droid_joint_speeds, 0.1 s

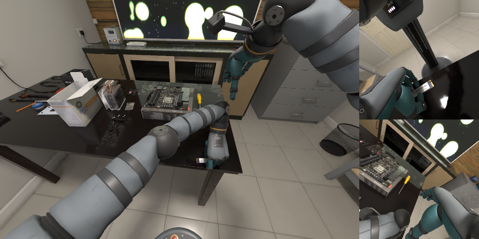R joints 110 31 -72 85 74 -97 51, 519 -108 269, 0 0 -100, 100 0 0, 96, tips 15 -12 123, 21 106 124, 4 106 125, -13 107 122, -28 104 102. L joints 82 -20 -88 27 109 -111 -122, 392 -70 -2, -1 11 -99, 100 9 0, 8, tips 18 -30 107, 18 -63 108, 6 -44 70, -10 -40 62, -21 -40 56. Torso joints 563. Camera 138 9 460, 72 9 -68, 13 -99 0

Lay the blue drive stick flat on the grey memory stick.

[0.00, 0.00, 0.00, 0.00, 0.00, 0.00, 0.00, 0.00, 0.000, 0.000, 0.000, 0.000, 0.000, 0.000, 0.000, 0.000, 0.000, 0.000, 0.000, 0.000, 0.000, 0.000, 0.000, 0.08, 0.03, 0.06, 0.07, 0.03, -0.06, 0.07, 1.00, 0.000, 0.000, 0.000, 0.000, 0.000, 0.000, 0.000, 0.000, -0.027, 0.001, 0.001, -0.015, 0.000, 0.000, 0.000, 0.000]
